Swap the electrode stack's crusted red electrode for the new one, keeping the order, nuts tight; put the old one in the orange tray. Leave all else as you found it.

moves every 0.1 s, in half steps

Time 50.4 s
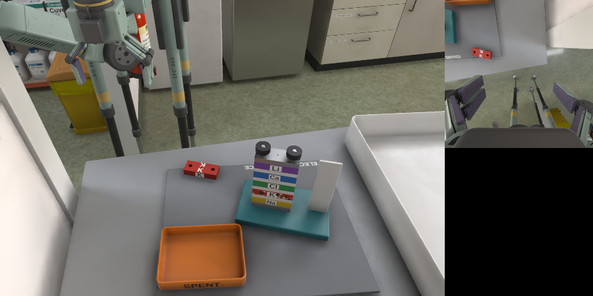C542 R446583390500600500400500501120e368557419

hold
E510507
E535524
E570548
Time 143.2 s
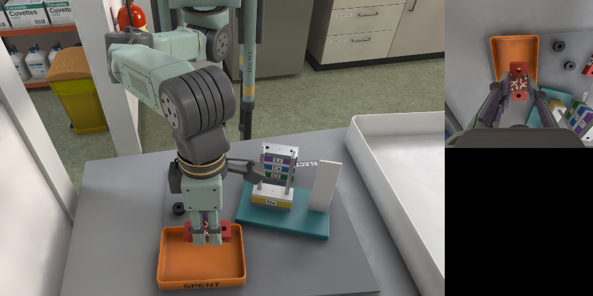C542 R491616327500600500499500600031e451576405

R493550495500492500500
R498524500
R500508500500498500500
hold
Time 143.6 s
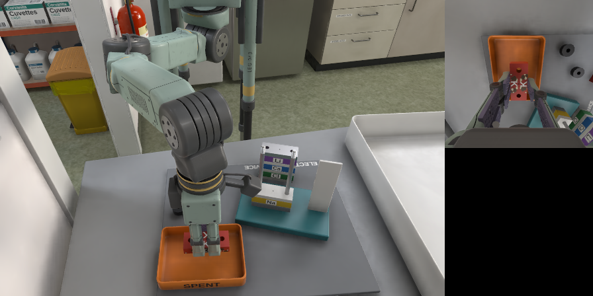C542 R491621327500600500496500600031e449580405

hold
R500510500
R500522500
R500534500
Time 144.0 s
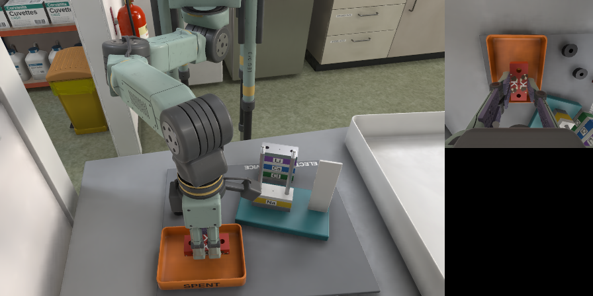C542 R491624327500600500496500600031e449581405

R500536500500498500500
R500534502
R500524500
R500516500
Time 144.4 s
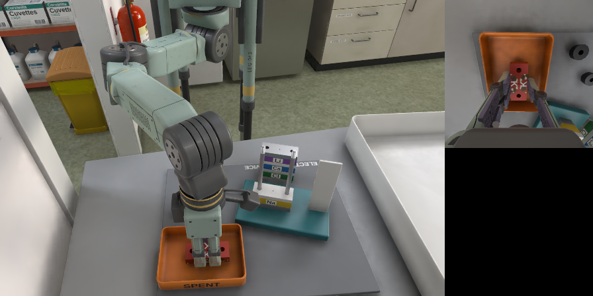C542 R491630327500600500495500600031e447584405

R500508500
hold
R500500500
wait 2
R500500500500500500510
R500500500500500500509
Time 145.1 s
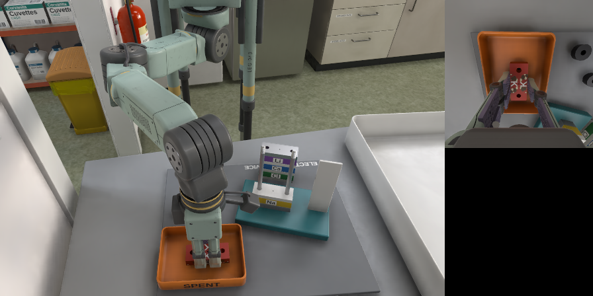C542 R491631327500600500495500600031e447584405

hold
hold
hold
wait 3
R500484500
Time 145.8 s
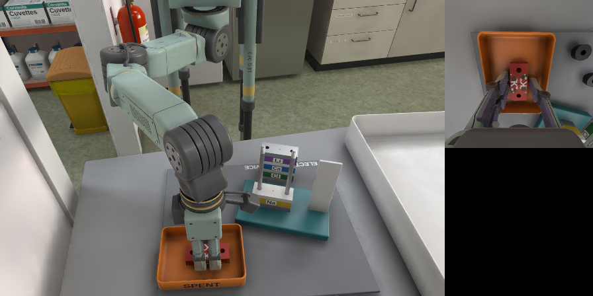C542 R491631327500600500495500600040e447584405

R500468500
R501448504500504500500
R500440512500508500508
R496448530500512500500
